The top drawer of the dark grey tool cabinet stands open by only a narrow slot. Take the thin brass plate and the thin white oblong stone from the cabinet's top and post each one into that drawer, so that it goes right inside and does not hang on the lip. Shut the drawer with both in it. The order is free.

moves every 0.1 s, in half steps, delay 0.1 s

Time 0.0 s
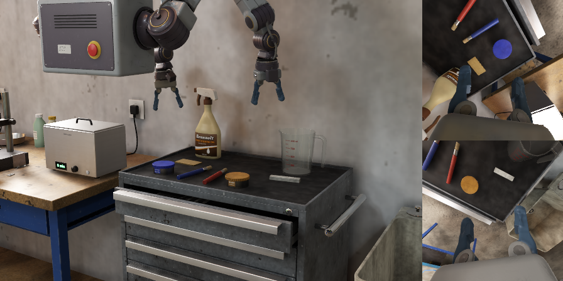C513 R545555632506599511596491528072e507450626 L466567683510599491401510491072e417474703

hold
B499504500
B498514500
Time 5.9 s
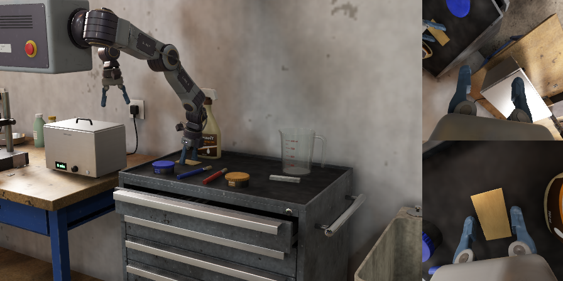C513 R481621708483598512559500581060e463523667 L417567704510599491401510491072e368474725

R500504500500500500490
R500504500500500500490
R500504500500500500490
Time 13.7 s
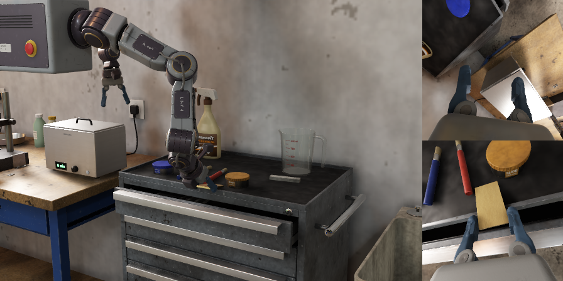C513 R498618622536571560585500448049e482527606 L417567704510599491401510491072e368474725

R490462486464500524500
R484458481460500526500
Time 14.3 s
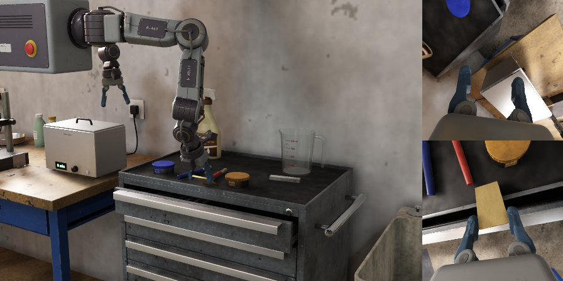C513 R494610619521591537586501449049e489504612 L417567704510599491401510491072e368474725

R484498460475500512500
R486510471485500507500
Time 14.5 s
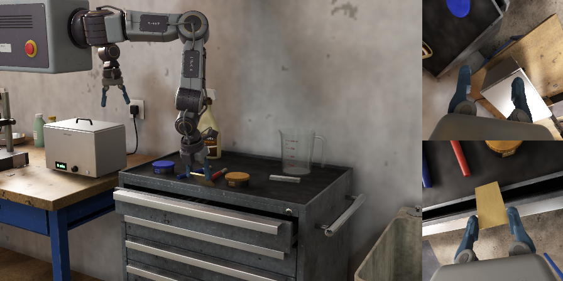C513 R493608615516595527586501448049e490499618 L417567704510599491401510491072e368474725

R491512482
hold
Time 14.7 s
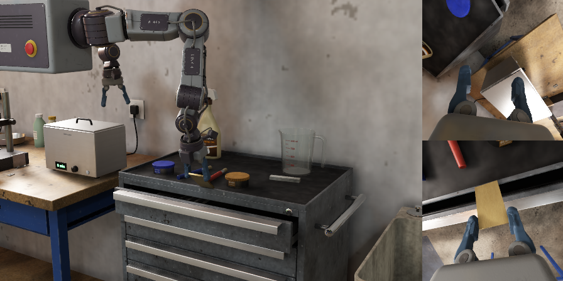C513 R492608613514596522586500449049e490499619 L417567704510599491401510491072e368474725

hold
hold
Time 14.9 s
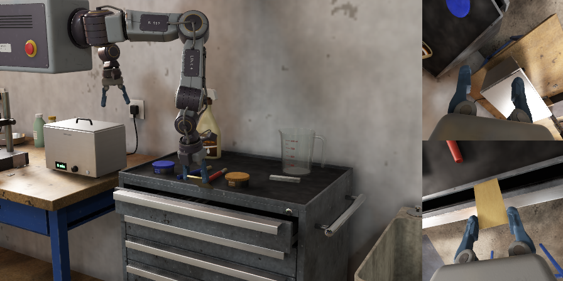C513 R491609611513597521586500448049e490500618 L417567704510599491401509491072e368474725

R502500501500500500500
hold
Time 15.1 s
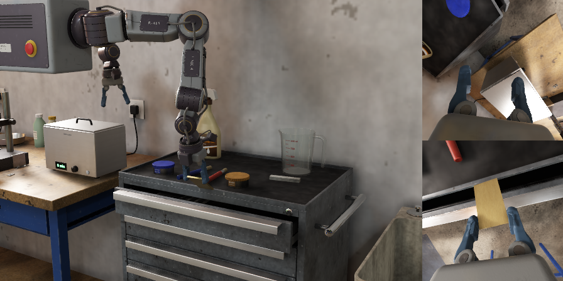C513 R491610611513597521586500448049e490500619 L417567704510599491401509491072e368474725

R502502501
R502514501
R500528500e499526494
R499548502e497546491
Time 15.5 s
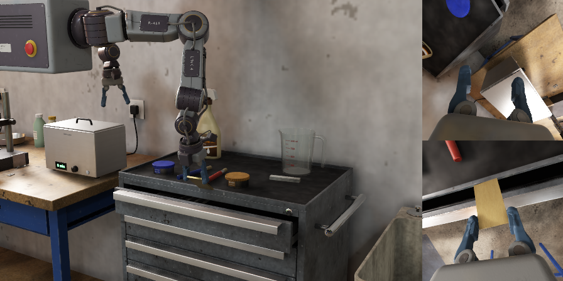C513 R491610611513597520586500448049e490500618 L417567704510599491401510491072e368474725

R501558503e495554487
R506560512
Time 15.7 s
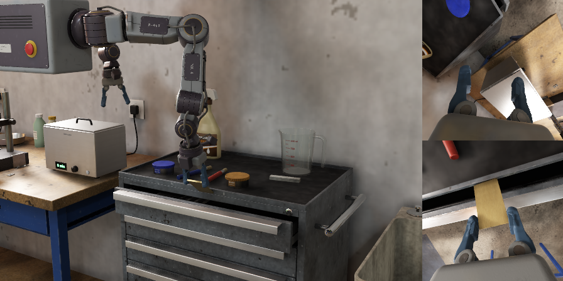C513 R491613611512597520586500448049e490503618 L417567704510599491401509491072e368475725

R513556524
R521548536
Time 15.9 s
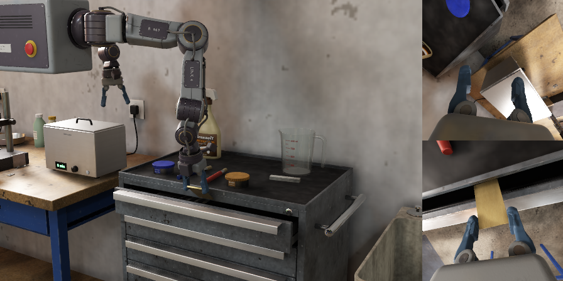C513 R491618611512597520586500448049e489508617 L417567704510599491401509491072e368474725

R523542540
R525538541
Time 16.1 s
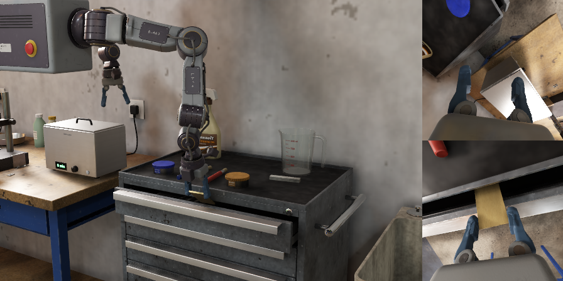C513 R492623614512597521586500448049e489511618 L417567704510599491401510491072e368474725

R525536541
R521538534501500498500
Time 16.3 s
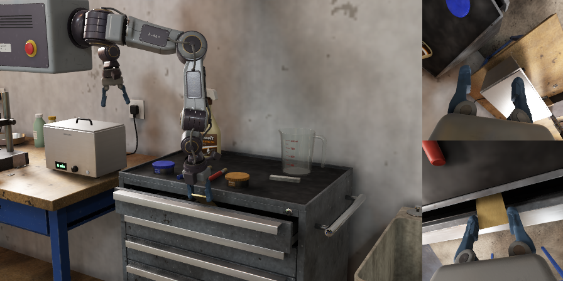C513 R494626617512597521586500448049e488514619 L417567704510599491401509491072e368474725

R515542525504500498500
R512542518509500494500
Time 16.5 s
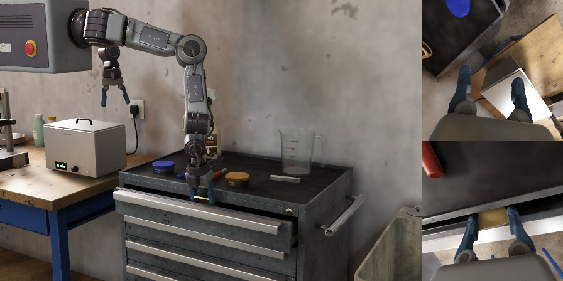C513 R496629620512597521586500448049e487517621 L417567704510599491401509491072e368474725

R509540516516500491500
R508532513514500490500
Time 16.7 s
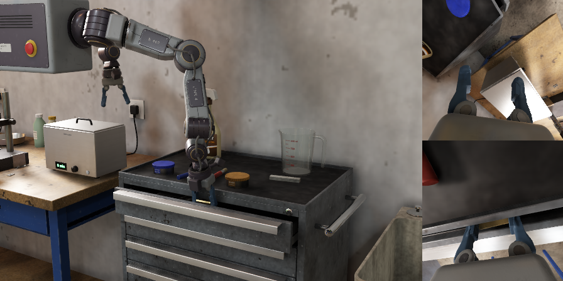C513 R497633622513597522586500448049e486521622 L417567704510599491401509491072e368474725

R505526511513500492515
R503516507
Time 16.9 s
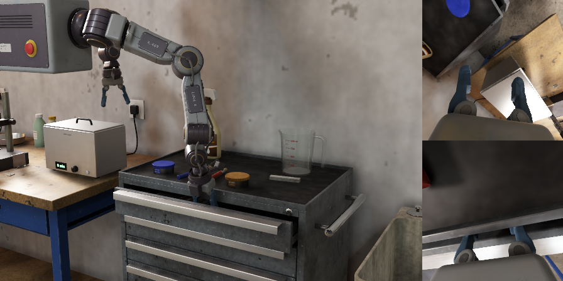C513 R498636623516595526586500448049e485525621 L417567704510599491401509491072e368474725

hold
hold
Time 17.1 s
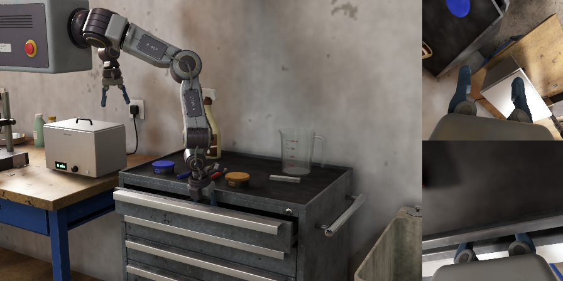C513 R498637624517594529586500448049e483527620 L417567704510599491401509491072e368474725

hold
hold
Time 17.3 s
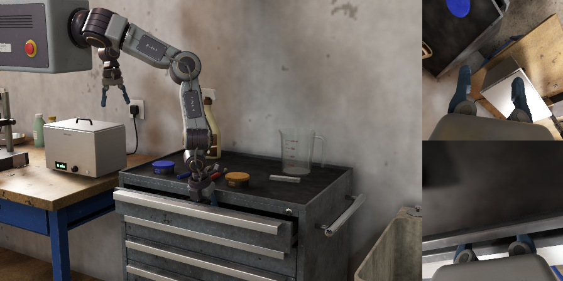C513 R498638624518594529586500448062e483528620 L417567704510599491401510491072e368474725

hold
hold
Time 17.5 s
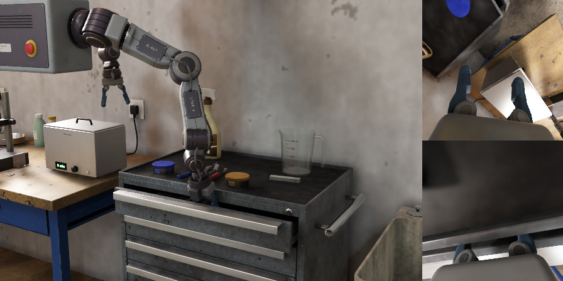C513 R498638624518594529586500448064e483528620 L417567704510599491401510491072e368474725

R499494497
R499486494
R497470491
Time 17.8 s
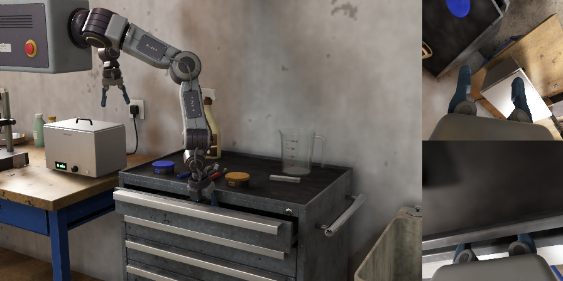C513 R498637624518594529586500448064e483528620 L417567704510599491401510491072e368474725

R495456487
R489440480
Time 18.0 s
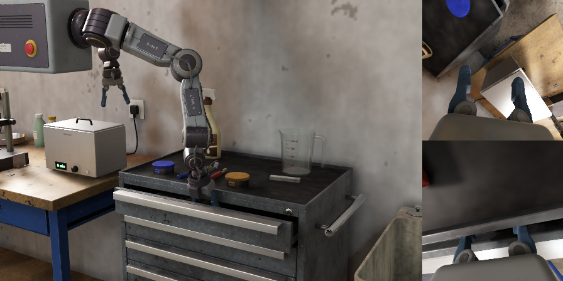C513 R498635623518594529586500448064e484526620 L417567704510599491401510491072e368474725

R487426476
R484412474e523414477
